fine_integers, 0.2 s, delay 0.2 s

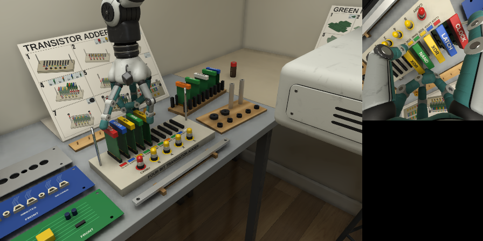R 576 157 106, -10 6 -99, 100 2 -9, 36, tips 0 -61 147, 111 -36 129, 6 7 141, -6 7 141, 16 5 117. Base. Camera 29 490 441, 64 -58 -50, -69 -72 -4
57574,15680,10587,-21237,-21642,383,3636,0,-6095,14744,11134,-3612,12944,553,661,14111,-607,662,14130,1566,527,11677,0,0,0

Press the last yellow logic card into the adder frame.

57450,15667,10376,-21284,-21687,293,6161,0,-8651,14344,11093,-3563,12956,1152,1466,14115,-1208,1466,14134,1591,536,11621,-9,5,0
